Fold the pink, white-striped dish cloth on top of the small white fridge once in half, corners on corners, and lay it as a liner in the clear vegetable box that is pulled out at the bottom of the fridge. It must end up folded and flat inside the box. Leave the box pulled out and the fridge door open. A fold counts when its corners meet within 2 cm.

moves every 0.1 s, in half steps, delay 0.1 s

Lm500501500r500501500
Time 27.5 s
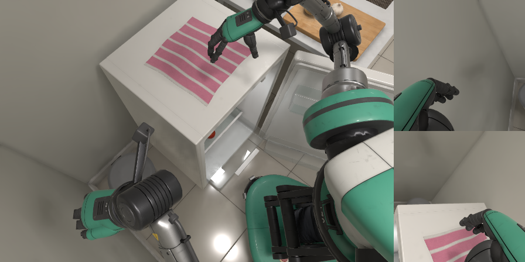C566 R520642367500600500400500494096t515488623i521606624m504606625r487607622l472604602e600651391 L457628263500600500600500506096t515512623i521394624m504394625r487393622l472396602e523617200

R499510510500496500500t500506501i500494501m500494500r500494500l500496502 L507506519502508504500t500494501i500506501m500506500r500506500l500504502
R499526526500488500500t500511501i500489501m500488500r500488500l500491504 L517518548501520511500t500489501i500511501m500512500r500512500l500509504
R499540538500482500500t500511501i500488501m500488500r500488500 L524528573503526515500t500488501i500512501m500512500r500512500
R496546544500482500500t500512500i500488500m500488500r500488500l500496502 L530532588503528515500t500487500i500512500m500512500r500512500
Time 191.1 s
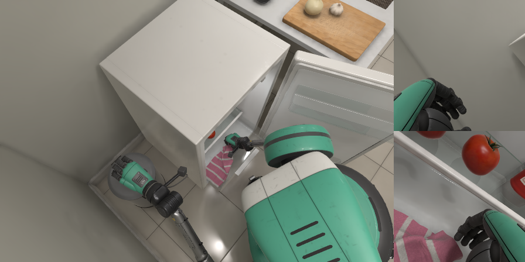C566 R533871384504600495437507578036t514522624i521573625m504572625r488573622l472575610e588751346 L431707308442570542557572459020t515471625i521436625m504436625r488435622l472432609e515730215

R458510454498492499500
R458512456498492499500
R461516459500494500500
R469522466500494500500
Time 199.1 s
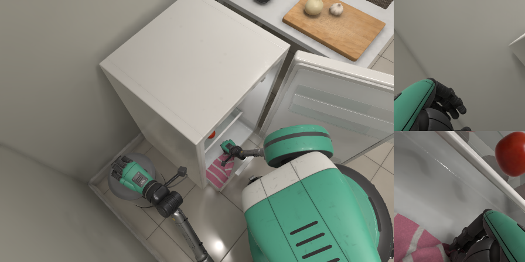C566 R528879380509600503441503581000t514540623i522550626m504550625r487547622l472549609e571757337 L431707308442570542557572459020t515471625i521436625m504436625r488435622l472432609e515730215

R517468504492508501500
R516476500492508501500
hold
hold
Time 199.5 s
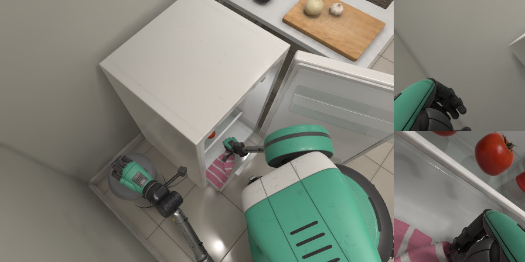C566 R531873380509600497446508584000t514540623i522550626m504550625r487547622l472549609e584755339 L431707308442570542557572459020t515471625i521436625m504436625r488435622l472432609e515730215

R500500500
hold
hold
R515492505495506496500
R529486509489512491500
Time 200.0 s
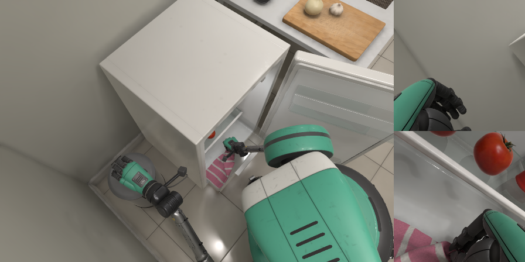C566 R531873380509599496446508584000t514540623i522550626m504550625r487547622l472549609e584754340 L431707308442570542557572459020t515471625i521436625m504436625r488435622l472432609e515730215

R538484508486516488500
R539486507485516490500
R536492504484514491500
R534498503485514493500
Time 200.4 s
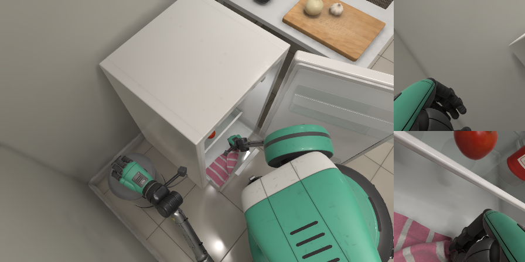C566 R539870381516598484457521588000t514541623i522551626m504550625r487547622l472549609e590751346 L431707308442570542557572459020t515471625i521436625m504436625r488435622l472432609e515730215

R533504502487514491500
R531508500487514491500
R528510501488512492500
R528510501490510494500
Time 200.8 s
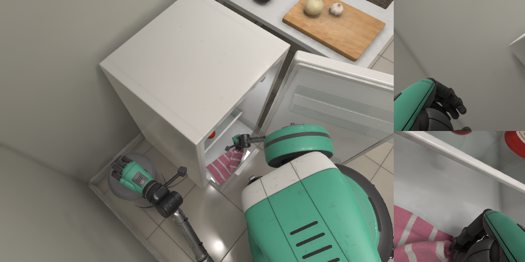C566 R546871381519594472468533589000t514541623i522551626m504550625r487547622l472549609e590749350 L431707308442570542557572459020t515471625i521436625m504436625r488435622l472432609e515730215

R527514497490510497500
R525516495493508496500
R522518495493506496500
R520518496494506498500
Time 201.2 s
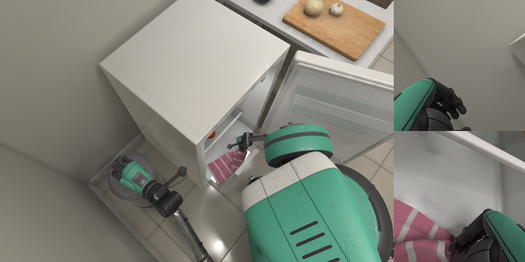C566 R552875380520591465475539588000t514541623i522551626m504550625r487547622l472549609e588749351 L431707308442570542557572459020t515471625i521436625m504436625r488435622l472432609e515730215

R518516497494504498500
R515514497496504499500
R508508499498502499500
hold
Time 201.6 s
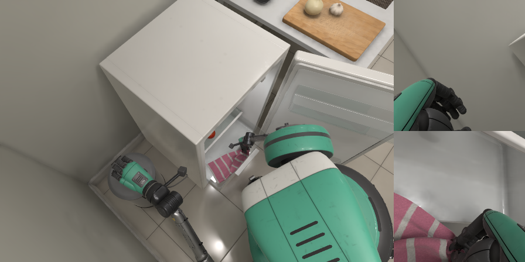C566 R555878379520590460478543587000t514541623i522551626m504550625r487547622l472549609e585750351 L431707308442570542557572459020t515471625i521436625m504436625r488435622l472432609e515730215

hold
R490492499505492504500
R483486498509484508500
R479480497511478509500
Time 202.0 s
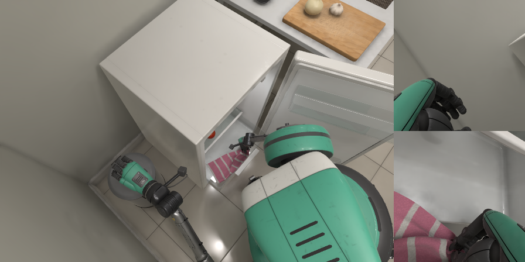C566 R554877379520591463474541587000t514541623i522551626m504550625r487547622l472549609e585750350 L431707308442570542557572459020t515471625i521436625m504436625r488435622l472432609e515730215

R476478498511476512500
R476480498512476513500
R477480499511474515500
R477480499511472515500
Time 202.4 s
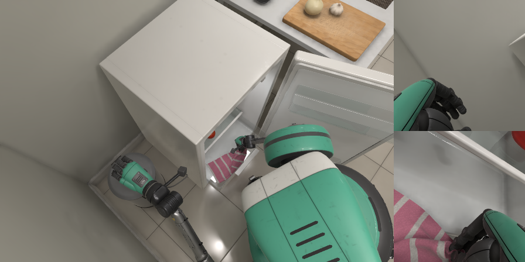C566 R549873379517595475455530584000t514541623i522551626m504550625r487547622l472549609e592748349 L431707308442570542557572459020t515471625i521436625m504436625r488435622l472432609e515730215

R477484499510472513500
R479488500508472512500
R482490503507470511500
R483492504505470510500
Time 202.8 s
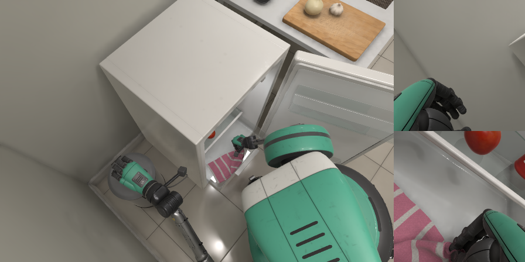C566 R544870380512598485435519574000t514541623i522550626m504550625r487547622l472549609e596747348 L431707308442570542557572459020t515471625i521436625m504436625r488435622l472432609e515730215

R483494504505468510500
R483494504506466508500
R483494504506466508500
R483496504503468508500
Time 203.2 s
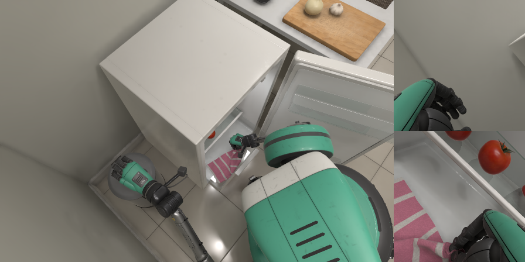C566 R540869381509599493418512556000t514541623i522550626m504550625r487547622l472549609e595746351 L431707308442570542557572459020t515471625i521436625m504436625r488435622l472432609e515730215

R485496505503468508500
R485496505503466508500
R485498505502468507500
R485498505502470507500
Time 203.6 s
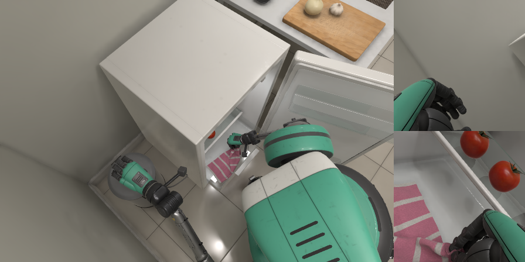C566 R536868382504600497406505534000t514541623i522550626m504550625r487547622l472549609e592746354 L431707308442570542557572459020t515471625i521436625m504436625r488435622l472432609e515730215

R488498505503472505500
R489498504502476504500
R492498503500482506500
R496498502500490503500
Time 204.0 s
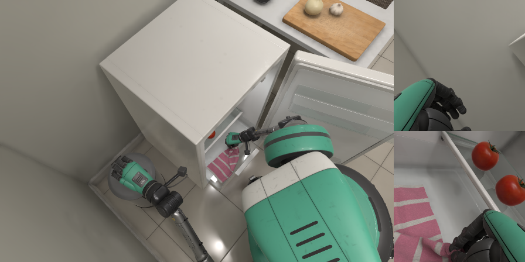C566 R533868383501600500401501515000t514541623i522550626m504550625r487547622l472549609e588746357 L431707308442570542557572459020t515471625i521436625m504436625r488435622l472432609e515730215

R500498500500496500500
hold
hold
hold
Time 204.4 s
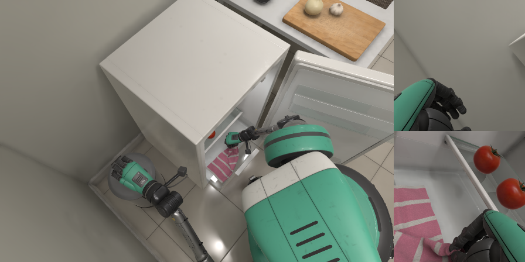C566 R533868383500600500401500512000t514541623i522550626m504550625r487547622l472549609e587746358 L431707308442570542557572459020t515471625i521436625m504436625r488435622l472432609e515730215

hold
R501486490505498510500
R502472483509496521500
R506466481512494523500
R504464483512494523500
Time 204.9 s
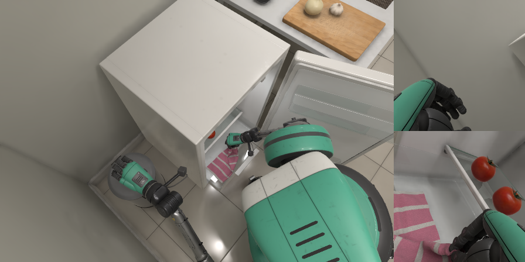C566 R533864381491600504401491510000t514541623i522550626m504550625r487547622l472549609e592746354 L431707308442570542557572459020t515471625i521436625m504436625r488435622l472432609e515730215

R504466483510494522500
R503468481509492521500
R503470479507492519500
R501472480507492519500e520502467
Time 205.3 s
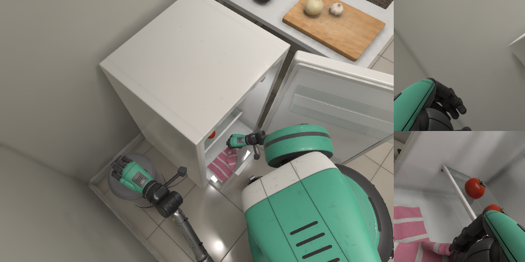C566 R533856378476596510403475504000t514541623i522550626m504550625r487547622l472549609e601745347 L431707308442570542557572459020t515471625i521436625m504436625r488435622l472432609e515730215

R502476483505492515500
R502482486504494511500
R501490493502498507500
R500496497
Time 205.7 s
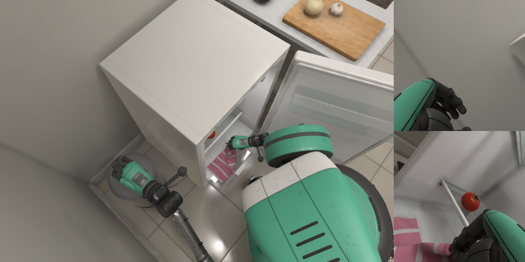C566 R534852374466593513406466498000t514541623i522550626m504550625r487547622l472549609e605745342 L431707308442570542557572459020t515471625i521436625m504436625r488435622l472432609e515730215

hold
hold
hold
R507510514501502496500
R512522526503506490500
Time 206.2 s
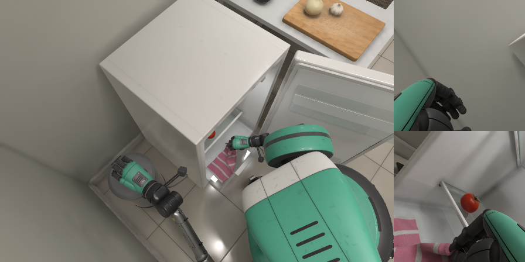C566 R534852375465593513406465498000t514541623i522550626m504550625r487547622l472549609e605745341 L431707308442570542557572459020t515471625i521436625m504436625r488435622l472432609e515730215

R515528531505508488500
R515530534506508487500
R518530534506508484500
R521530531506506484500
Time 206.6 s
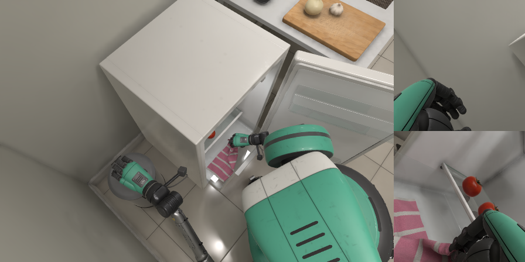C566 R537858382475595518403474503000t514541623i522550626m504550625r487547622l472549609e601747343 L431707308442570542557572459020t515471625i521436625m504436625r488435622l472432609e515730215

R525532524506504481500
R527534518507504477500
R528534513508502475500
R528534511508500475500
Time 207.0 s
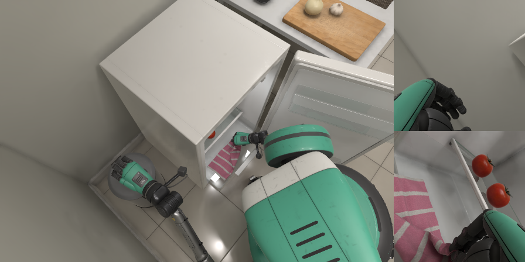C566 R543866387491597523401489505000t514541623i522550626m504550625r487547622l472549609e597748345 L431707308442570542557572459020t515471625i521436625m504436625r488435622l472432609e515730215

R523530510507498477500
R520524507504498480500
R513514503502500489500
hold
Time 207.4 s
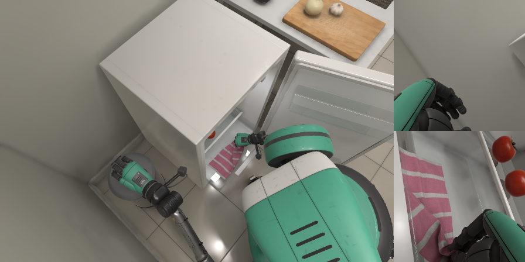C566 R549872389505596527400504504000t514541623i522550626m504550625r487547622l472549609e593749346 L431707308442570542557572459020t515471625i521436625m504436625r488435622l472432609e515730215

hold
hold
R508508499499500492500
R514518499497500482500
R516524500497500476500
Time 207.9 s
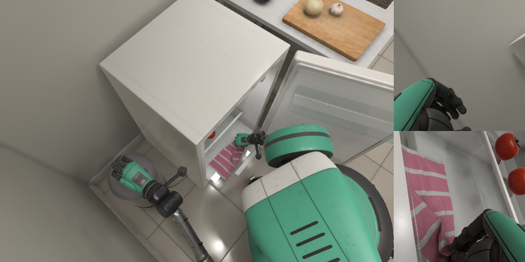C566 R550873389508596527400507505000t514541623i522550626m504550625r487547622l472549609e592750347 L431707308442570542557572459020t515471625i521436625m504436625r488435622l472432609e515730215

R518524500498500475500
R518522500498500477500
R514518502498500480500t507539477i496474486
R509508502t505528486i497483492m501494496r500505500l499504501
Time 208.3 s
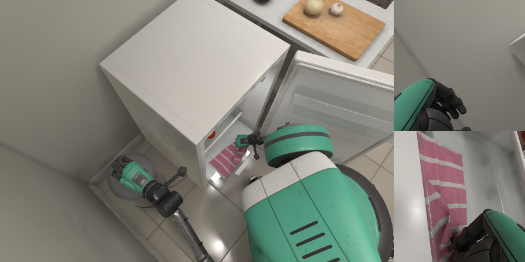C566 R554878388525594525403524504000t514542623i522550626m504550625r487547622l472549609e585749351 L431707308442570542557572459020t515471625i521436625m504436625r488435622l472432609e515730215

Rt503505497i499502499m500507499r499513500l499510501
R503498500498500499500t501487501i499515500m500516500r499518501l499517501
Rt501482502i499516499m500515500r501512500l501516500
Rt501482502i499516498m500511500r501509499l501509499
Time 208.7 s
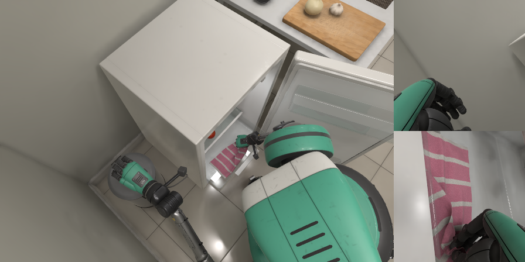C566 R555879389530592524405529504001t514541622i522556626m504558625r487559622l471559610e583749353 L431707308442570542557572459020t515471625i521436625m504436625r488435622l472432609e515730215

Rt500493501i500506500m500504500l501504499
Rm500501500
Rt500501500i500498501m500499500
hold
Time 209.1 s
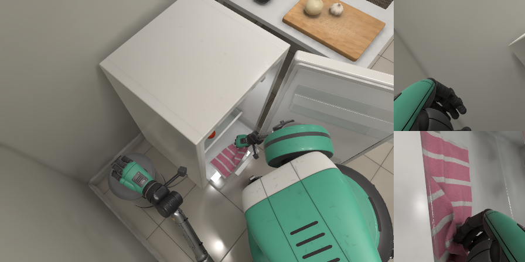C566 R555879389530592524405530504028t515525625i521569625m504568625r488568621l472569609e583749354 L431707308442570542557572459020t515471625i521436625m504436625r488435622l472432609e515730215

R500498500
R500496500
R500496500
hold
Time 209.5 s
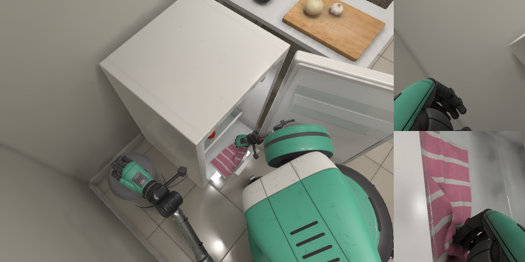C566 R555879389530592524405529504026t515526624i521568625m504567625r488568621l472569609e583749354 L431707308442570542557572459020t515471625i521436625m504436625r488435622l472432609e515730215

R500498500
hold
R500494500
R498484499499506504500
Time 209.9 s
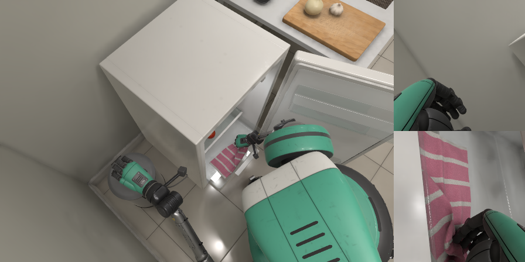C566 R555878389530592524405529504026t515526624i521568625m504567625r488568621l472569609e584748354 L431707308442570542557572459020t515471625i521436625m504436625r488435622l472432609e515730215

R497472497499512507500
R491468498499514510500
R486468498498518511500
R482476500498524511500
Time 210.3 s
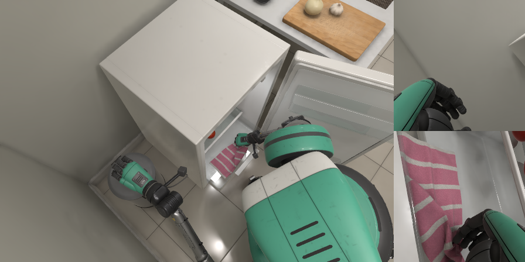C566 R554872388526594521404524512026t515526624i521568625m504567625r488568621l472569609e591745356 L431707308442570542557572459020t515471625i521436625m504436625r488435622l472432609e515730215

R479482500497530510500
R476490498494534510500
R474494499494534510500
R476496500495534509500
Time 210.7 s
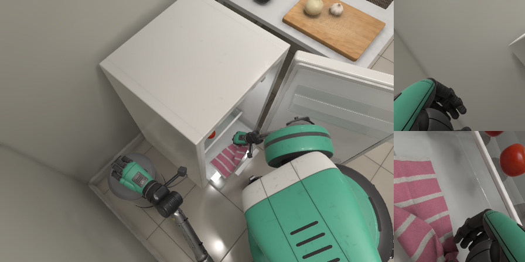C566 R549869388522597512407517534026t515526624i521568625m504567625r488568621l472569609e595744355 L431707308442570542557572459020t515471625i521436625m504436625r488435622l472432609e515730215

R474496499495536509500
R474498499497536510500
R477498499497534510500
R480498499498534509500
